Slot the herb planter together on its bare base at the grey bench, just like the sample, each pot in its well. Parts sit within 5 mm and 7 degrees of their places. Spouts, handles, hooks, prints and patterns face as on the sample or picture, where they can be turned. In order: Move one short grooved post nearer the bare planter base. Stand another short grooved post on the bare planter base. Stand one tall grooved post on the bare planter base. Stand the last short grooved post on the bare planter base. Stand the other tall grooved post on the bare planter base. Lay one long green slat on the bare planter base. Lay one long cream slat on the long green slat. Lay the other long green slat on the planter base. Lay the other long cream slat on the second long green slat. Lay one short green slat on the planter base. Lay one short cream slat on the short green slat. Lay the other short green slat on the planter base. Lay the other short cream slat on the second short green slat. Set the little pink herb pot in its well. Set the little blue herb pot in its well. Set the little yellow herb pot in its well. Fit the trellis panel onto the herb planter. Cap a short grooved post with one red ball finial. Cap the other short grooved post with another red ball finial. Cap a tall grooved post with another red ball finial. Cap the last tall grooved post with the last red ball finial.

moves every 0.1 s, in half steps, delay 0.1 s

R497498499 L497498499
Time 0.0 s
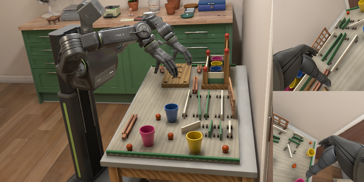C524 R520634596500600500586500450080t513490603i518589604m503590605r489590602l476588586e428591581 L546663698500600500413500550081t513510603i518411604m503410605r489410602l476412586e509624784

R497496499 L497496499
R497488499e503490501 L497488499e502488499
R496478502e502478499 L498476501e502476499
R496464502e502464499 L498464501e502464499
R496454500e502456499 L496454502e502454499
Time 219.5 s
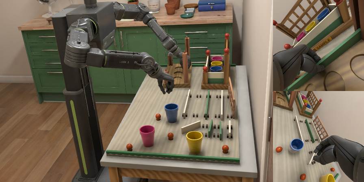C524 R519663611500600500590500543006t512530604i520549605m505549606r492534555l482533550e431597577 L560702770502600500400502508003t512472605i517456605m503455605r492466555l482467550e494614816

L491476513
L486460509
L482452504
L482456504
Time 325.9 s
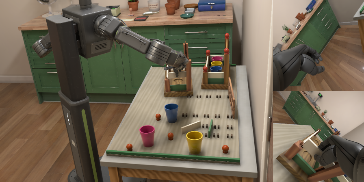C524 R540684704505596528494473596002t513533602i518549606m504548606r492534555l482533550e514615610 L399675832498600502448500415016t512475605i520447606m505446605r492466556l482467550e340641755

R502500499500500504500
R504502498501500506500
R504504498500500509500
R504504498502500508500
R502506499501500506500
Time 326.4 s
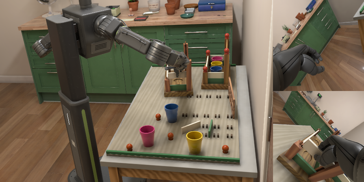C524 R540684704501596528495472596002t513533602i518549606m504548606r492534555l482533550e514616610 L399675832498600502448500415016t512475605i520447606m505446605r492466556l482467550e340641755

R500508500
R498506501
R499504498500498500500
R499502498500500500500
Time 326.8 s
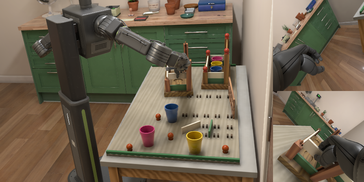C524 R540686704498596528496472596002t513533602i518549606m504548606r492534555l482533550e514617611 L399675832498600502448500415016t512475605i520447606m505446605r492466556l482467550e340641755

R500504500
R498504501
R497506499
R499506498
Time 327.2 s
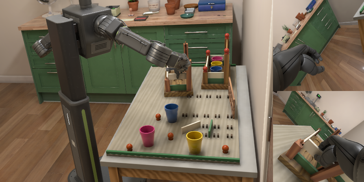C524 R540687704498596528496472596002t513533602i518549606m504548606r492534555l482533550e514618611 L399675832498600502448500415016t512475605i520447606m505446605r492466556l482467550e340641755

R500508500
R500506500
hold
hold
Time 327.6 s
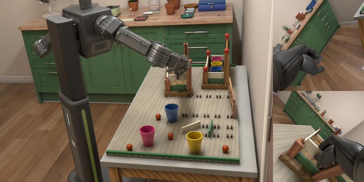C524 R540688704498596528496472596002t513533602i518549606m504548606r492534555l482533550e514619611 L399675832498600502448500415016t512475605i520447606m505446605r492466556l482467550e340641755

hold
R497516499
R497534499
R498542501502500499500
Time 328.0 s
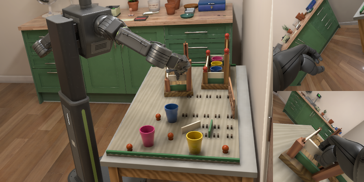C524 R540690704498596528496472596002t513533602i518549606m504548606r492534555l482533550e514619612 L399675832498600502448500415016t512475605i520447606m505446605r492466556l482467550e340641755

R498536501
R497522499
R497510499
hold
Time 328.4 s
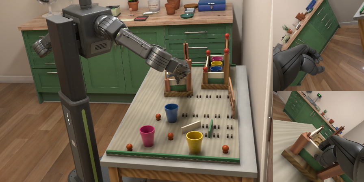C524 R540695704499596529496471596002t513534601i518549606m504548606r492534555l482533550e513624613 L399675832498600502448500415016t512475605i520447606m505446605r492466556l482467550e340641755

hold
Rt501507498i500495499m500497499
Rt500499500i500499500m500499500
Ri500501500m500501500
Rt500498500i499501500m500502500
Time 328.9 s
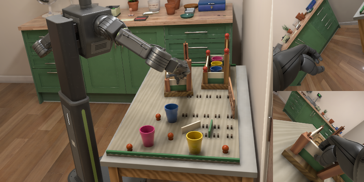C524 R540695704499596529496471596004t513532602i519550607m504548607r492534555l482533550e513624613 L399675832498600502448500415016t512475605i520447606m505446605r492466556l482467550e340641755

Rt500498500i499502500m500502500
Rt500498500i499503499m500503499
Rt500498500
Rt500497501i501503499m500504499
Rt500497502i502501500m501502500
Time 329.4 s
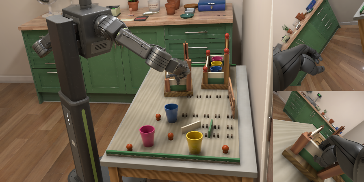C524 R540696704499596529496471596010t513530602i518553606m504552606r492534555l482533550e513624613 L399675832498600502448500415016t512475605i520447606m505446605r492466556l482467550e340641755

Rt500497502
Rm501500500
Rt500498501
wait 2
R500476500t500496500i500503500m500504500
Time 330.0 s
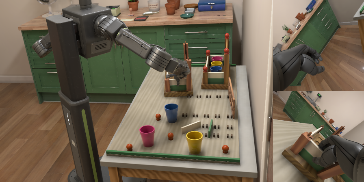C524 R540696704499596529496471596016t512525604i520554606m505554605r492534555l482533550e513624613 L399675832498600502448500415016t512475605i520447606m505446605r492466556l482467550e340641755

R500450500
R499424498e507448481
R496412495499502498500
R483408477497514499500
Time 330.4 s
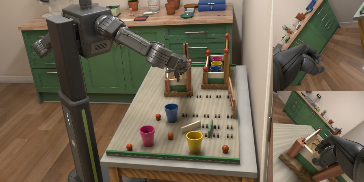C524 R540687704499596529496471596023t512522604i520557606m505557605r492534555l482533550e514619611 L399675832498600502448500415016t512475605i520447606m505446605r492466556l482467550e340641755

R471410456496528500500
R463416434494540501500
R464424422494544501500
R470432412496546500500
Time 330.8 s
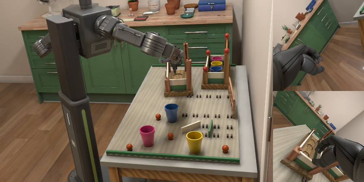C524 R536671695505597525513475596023t512521604i520557606m505557605r492534555l482533550e509604602 L399675832498600502448500415016t512475605i520447606m505446605r492466556l482467550e340641755

R480442405494546501500
R490452399494546501500
R500462394493546503500
R509472390493546503500
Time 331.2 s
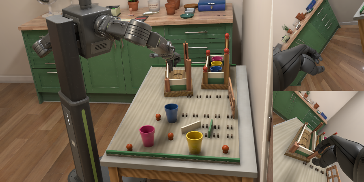C524 R533661678511598519539478589023t512521604i520557606m505557605r492534555l482533550e494586593 L399675832498600502448500415016t512475605i520447606m505446605r492466556l482467550e340641755

R514480388493546503500
R520488387492546502500
R525494387493546503500
R528502390493546503500e434500486
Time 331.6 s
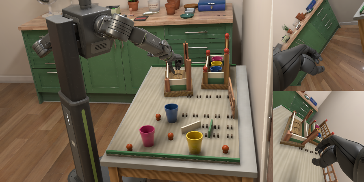C524 R536657657514598511563482575023t512521604i520557606m505557605r492534555l482533550e477578588 L399675832498600502448501415016t512475605i520447606m505446605r492466556l482467550e340641755

R533508390493546503500
R538516392493548503500
R541524393494548505500
R543534398494546505500
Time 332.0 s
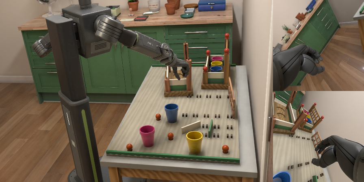C524 R542660635513599503585487551023t512521604i520557606m505557605r492534555l482533550e466580586 L399675832498600502448501415016t512475605i520447606m505446605r492466556l482467550e340641755

R548540403494546505500
R551550410494546505500
R554558416494546507500
R555568424494546507500
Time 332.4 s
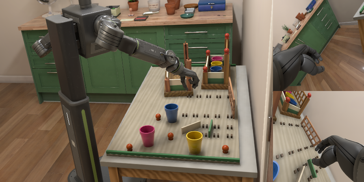C524 R551669618509600497596492526023t512521604i520557606m505557605r492534555l482533550e467588585 L399675832498600502448501415016t512475605i520447606m505446605r492466556l482467550e340641755

R557574432494546507500
R557582443495548504500
R558588453496546506500e572558517
R557594465496546506500e593546530
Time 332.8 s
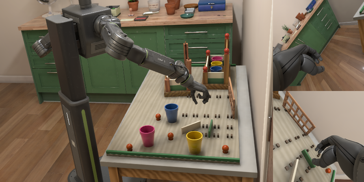C524 R560683606503600494600496497023t512521604i520557606m505557605r492534555l482533550e478598586 L399675832498600502448501415016t512475605i520447606m505446605r492466556l482467550e340641755

R554592473496544506500e617520543
R547578483495538504500e616502550
R535562490497528503500e597498548
R522536499496516502500
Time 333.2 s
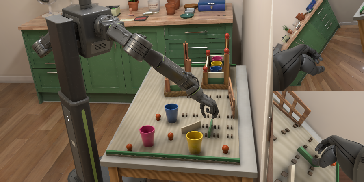C524 R567697602498600492597500475023t512521604i520557606m505558605r492534555l482533550e492601591 L399675832498600502448501415016t512475605i520447606m505446605r492466556l482467550e340641755

R507514501498508501500
R501502502
hold
hold
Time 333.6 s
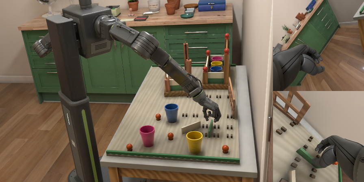C524 R569700602497600492595500470023t512521604i520557606m505557605r492534555l482533550e500601596 L399675832498600502448500415016t512475605i520447606m505446605r492466556l482467550e340641755

hold
hold
R501498502
hold
R501498502
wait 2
R499512503
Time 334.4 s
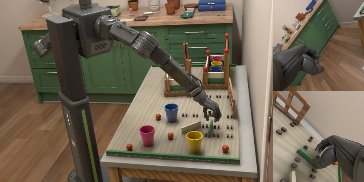C524 R569700602497600492595500470023t512521604i520557606m505557605r492534555l482533550e500601596 L399675832498600502448500415016t512475605i520447606m505446605r492466556l482467550e340641755

R497526503
R497538503
R498540501
R498536501
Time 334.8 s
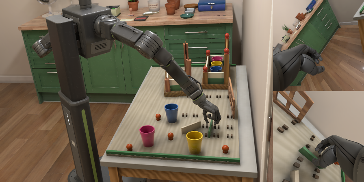C524 R569705602497600492595500470023t512521604i520557606m505558605r492534555l482533550e504602598 L399675832498600502448501415016t512475605i520447606m505446605r492466556l482467550e340641755

R498528501e518514520
R498516501
hold
hold
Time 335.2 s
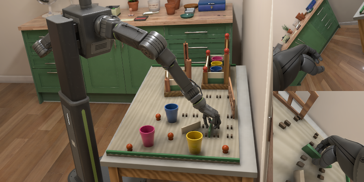C524 R569710602497600492595501470023t512521604i520557606m505557605r492534555l482533550e508603602 L399675832498600502448500415016t512475605i520447606m505446605r492466556l482467550e340641755

hold
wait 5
Rt501509500i498490499m498489500
hold
Ri499490499m499490499
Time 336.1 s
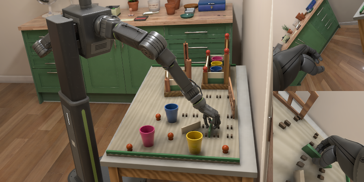C524 R569710602497600492595500470014t513525604i518552606m504552606r492534555l482533550e508604602 L399675832498600502448500415016t512475605i520447606m505446605r492466556l482467550e340641755

Ri499494499
Rt500503500i500495499
Rt500505500i499493498m500497499
Rt500507499i499491497m500496499
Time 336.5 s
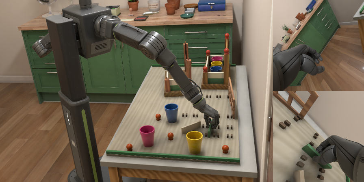C524 R569710602497600492595500470005t513528605i518546605m503546605r492534555l482533550e508604602 L399675832498600502448500415016t512475605i520447606m505446605r492466556l482467550e340641755

Rt500510498i499490496
Rt500512497i500489496
R499500498t501515495m500498500
hold
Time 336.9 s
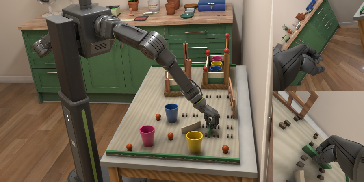C524 R569710602497600492595500470003t513528606i519544605m503545605r492534555l482533550e508604602 L399675832498600502448500415016t512475605i520447606m505446605r492466556l482467550e340641755

hold
hold
R498480501
R498462501
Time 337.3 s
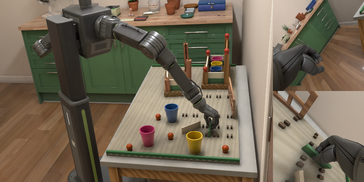C524 R569710602497600492595500470003t513529605i519544605m503545606r492534555l482533550e508604602 L399675832498600502448500415016t512475605i520447606m505446605r492466556l482467550e340641755

R498444501
R498442501
R498456501
Rt500504499i497501499m501499498
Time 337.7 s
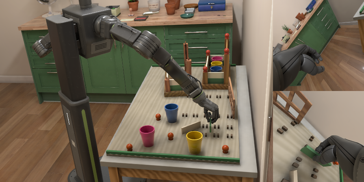C524 R569700602497600491595500470004t513528605i519543605m503546607r492534555l482533550e500600596 L399675832498600502448501415016t512475605i520447606m505446605r492466556l482467550e340641755

Rt500506498i497504500m501500497
Rt500508496i497505500m501500497
Rt501510495i498500498m500499497
R497496503t501509496i499494497m500497498
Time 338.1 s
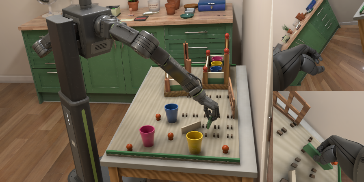C524 R569699602497600492595500470004t513532603i516550605m504548604r492534555l482533550e500600595 L399675832498600502448500415016t512475605i520447606m505446605r492466556l482467550e340641755

R486482513500494500500i501490496m499494499
R473464528500486500500e466482478
R456442549500476500500t499499502m500498502e445474468
R443430568500468500500t498499503m501498502e434468467 Le500496500
